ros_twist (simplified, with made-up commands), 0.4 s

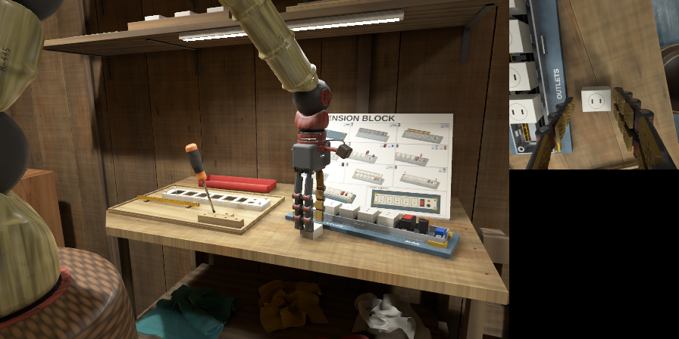R 620 -129 844, 1 -1 -100, -100 -3 -1, 60. Base. Camera -48 -530 1130, 74 64 -21, 65 -76 -2

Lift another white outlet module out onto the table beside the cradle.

twist: {linear: {x: 0.144, y: 0.004, z: 0.089}, angular: {x: 0.00, y: 0.00, z: 0.00}}
gripper: {position: 0.060}
cmd_vel: {linear: {x: 0.000, y: 0.000}, angular: {z: 0.000}}
